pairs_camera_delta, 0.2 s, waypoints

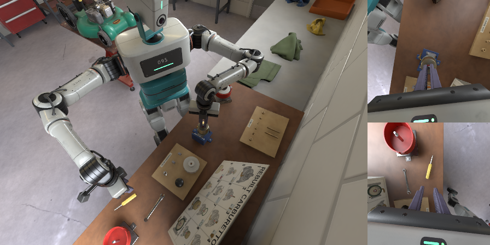R -240 270 702, 7 50 86, -65 -63 42, 32. L 100 10 843, 7 51 86, 98 14 -17, 9. Base. Camera 864, -7 -51 -86

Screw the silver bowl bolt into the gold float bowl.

R: position x=+0 y=+0 z=+0 | L: position x=+0 y=-1 z=+2 rotation rx=+1.1 ry=+7.6 rz=+12.9 grip=+7 | base forward=+0 left=+0 turn_left=+0.0
